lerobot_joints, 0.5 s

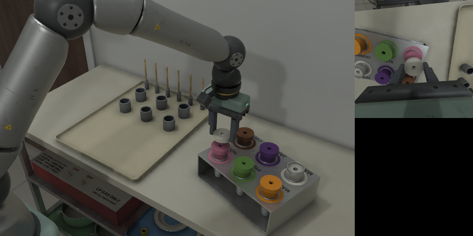R joints 25 31 -5 89 3 60 -32, 531 -268 150, 0 0 -100, -1 100 0, 47. Torso joints 507. Base. Camera -154 -628 735, 66 49 -57, 58 -81 -2
{"j1.pos": 25.0, "j2.pos": 31.3, "j3.pos": -5.2, "j4.pos": 89.1, "j5.pos": 3.2, "j6.pos": 59.7, "j7.pos": -31.7, "grip.pos": 43, "t1.pos": 506.6, "forward.pos": 0.0, "left.pos": 0.0, "turn_left.pos": 0.0}

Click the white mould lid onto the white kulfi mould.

{"j1.pos": 33.6, "j2.pos": 43.5, "j3.pos": -7.4, "j4.pos": 67.2, "j5.pos": 5.4, "j6.pos": 69.4, "j7.pos": -41.4, "grip.pos": 34, "t1.pos": 507.4, "forward.pos": 0.0, "left.pos": 0.0, "turn_left.pos": 0.0}
